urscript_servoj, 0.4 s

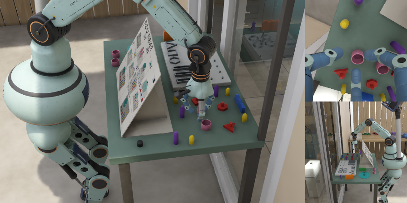R joints 32 41 84 5 49 -121, 474 -306 104, 0 0 -100, 7 100 0, 37, tips 0 -32 145, 21 12 144, -21 12 144. Torso joints 284. Base. Camera 219 -1295 978, 7 77 -63, 99 -12 -3
servoj([0.5567, 0.7160, 1.4745, 0.0857, 0.8469, -2.1107])
rq_move(189)
set_thumb([0.000, -0.032, 0.145])
set_index([0.021, 0.012, 0.144])
set_middle([-0.021, 0.012, 0.144])
set_torso([0.284])
set_base([0.000, 0.000, 0.0000])

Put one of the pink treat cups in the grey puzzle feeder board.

servoj([0.4808, 0.8014, 1.3931, 0.0766, 0.8306, -2.0211])
rq_move(169)
set_thumb([0.000, -0.032, 0.147])
set_index([0.028, 0.016, 0.147])
set_middle([-0.028, 0.016, 0.147])
